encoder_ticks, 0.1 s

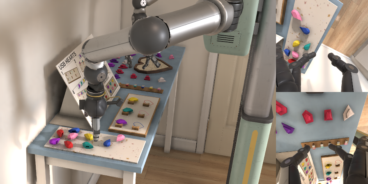R joints 87 62 -114 105 -62 1 -48, 442 -329 900, -7 14 -99, -100 1 7, 51, tips 0 -43 145, 23 100 132, 0 26 147, -23 102 129. L joints 94 65 -119 110 -62 -6 65, 446 361 918, 2 -5 -100, -39 92 -5, 33, tips 0 26 145, 23 -102 129, 0 -25 146, -23 -103 129. Torso joints 838. Base. Camera 77 1500 1669, 17 -88 -44, -97 -22 5
3042,2752,750,3239,1343,2059,1502,51,0,-43,145,23,100,132,0,26,147,-23,102,129,3119,2790,690,3295,1338,1983,2790,33,0,26,145,23,-102,129,0,-25,146,-23,-103,129,838,0,0,2048

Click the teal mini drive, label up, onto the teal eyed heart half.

3043,2753,751,3240,1341,2060,1503,37,0,-32,145,23,102,129,0,21,147,-23,102,129,3119,2790,690,3295,1338,1983,2790,32,0,26,145,23,-102,130,0,-23,146,-23,-103,129,838,0,0,2048
